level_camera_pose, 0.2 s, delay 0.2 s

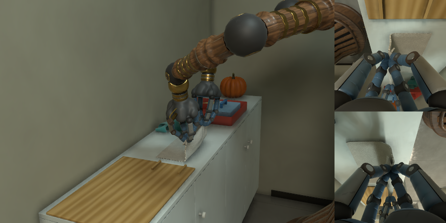R 142 526 1547, -12 96 -25, 35 -20 -92, 0, tips 0 -13 179, 14 3 179, 1 7 182, -9 -2 181. L 57 525 1365, 12 96 25, -93 20 -31, 4, tips 0 13 179, 14 -2 180, 2 -11 181, -5 1 181. Base. Camera 1391, -1 29 96, 100 4 0
R536631637488596475535480408000t500500500i500500500m500500500r500500500 L514631591512596525407520469004t500500500i500500500m500500500r500500500 B500500500

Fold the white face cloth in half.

R535632637488596475535480408000t500517490i475497485m499473483r526502482 L513632592512596525407520469000t500482490i473502483m498528481r527500483
